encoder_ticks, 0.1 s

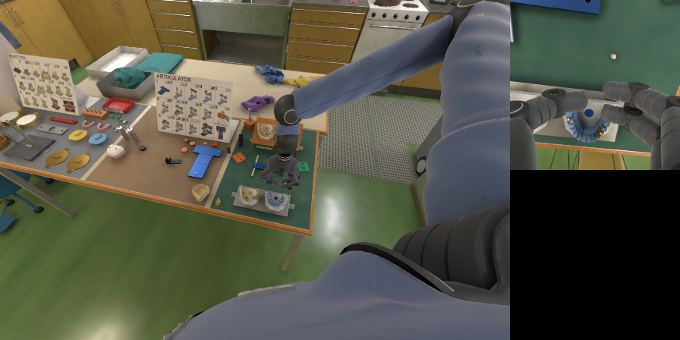R joints 100 51 -128 128 -63 -14 -78, 548 -294 63, 2 -1 -100, -50 -87 0, 16, tips 0 -20 159, 15 18 160, -15 18 160. Torso joints 795. Base. Head -20 52. Camera 127 -33 783, 58 -21 -79, -34 -94 0
3187,2624,596,3501,1335,1893,1158,16,0,-20,159,15,18,160,-15,18,160,795,0,0,2048,1820,2639

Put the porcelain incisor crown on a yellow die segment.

3205,2662,570,3490,1356,1905,910,15,0,-19,158,15,18,160,-15,18,160,791,0,0,2048,1821,2639
